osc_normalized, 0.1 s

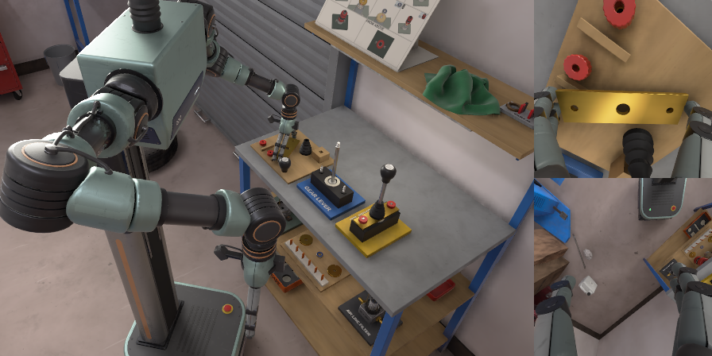R 394 -407 380, 0 0 -100, 0 100 0, 126, tips 0 -75 146, 12 74 147, -12 74 147. L 309 508 22, -2 -7 -100, 23 97 -7, 126, tips 0 89 137, 12 -89 138, -12 -89 138. Base. Camera 495 -892 1152, -13 72 -68, 98 20 2

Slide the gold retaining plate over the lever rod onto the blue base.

[0.000, 0.000, 0.000, 0.000, 0.000, 0.000, -1.00, 0.000, 0.000, 0.000, 0.000, 0.000, 0.000, 0.000, 0.000, 0.000, -0.001, 0.000, 0.063, 0.000, 0.000, 0.000, -1.00, 0.000, 0.022, -0.018, 0.000, -0.022, -0.015, 0.000, -0.022, -0.014, 0.000, 0.000, 0.000]
